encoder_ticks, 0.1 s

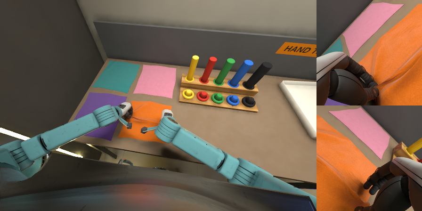R joints 26 8 -66 104 -12 -91 69, 374 14 839, 0 1 -100, 100 -5 0, 36, tips 15 22 124, 22 73 126, 4 72 125. L joints 13 44 -46 115 7 -63 55, 400 216 816, 1 0 -100, -100 5 -1, 0, tips 18 -46 122, 21 -59 126, 5 -46 122. Torso joints 371. Base. Head 9 57. Camera 116 10 1413, 53 8 -84, 15 -99 0
2338,2134,1291,3226,1909,1008,2829,36,15,22,124,22,73,126,4,72,125,2201,2553,1528,3362,2124,1329,2671,0,18,-46,122,21,-59,126,5,-46,122,371,0,0,2048,2145,2700

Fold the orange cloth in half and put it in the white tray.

2334,2136,1285,3203,1905,1032,2840,36,15,22,124,22,73,126,4,72,125,2201,2552,1528,3360,2124,1331,2671,0,16,-51,120,21,-48,122,5,-47,123,370,0,0,2048,2144,2701
